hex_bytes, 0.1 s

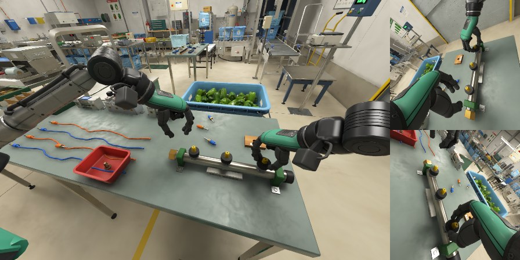R 189 334 230, 1 100 -1, -48 1 88, 28, tips 14 27 123, 23 69 125, 6 70 125, -10 43 56, -22 42 51. L -63 253 289, 0 100 0, -91 0 -42, 28, tips 15 -25 124, 24 -68 125, 6 -68 125, -10 -40 66, -21 -39 60. Base. Head 15 29. Camera 425, -4 65 76, 100 5 0

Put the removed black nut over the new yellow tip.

80280E7FA7F1808A1ADDA800800800800800800800800800800800800800800800800800800800800800B5D800800800800800800800800800800800800800800800800800800800800
